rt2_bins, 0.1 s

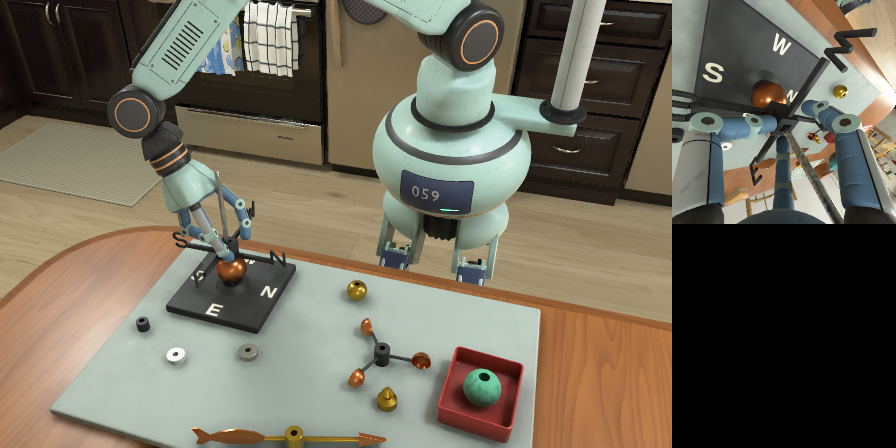R 396 -285 120, 0 48 -88, 1 88 48, 40, tips 0 -18 133, 29 15 151, -29 15 151. Base. Camera 1069 143 720, -76 -27 -59, -33 94 -1

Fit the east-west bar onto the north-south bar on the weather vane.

0 128 127 131 128 128 128 184 128 128 128 128 128 128 128 128 128 128 128 128
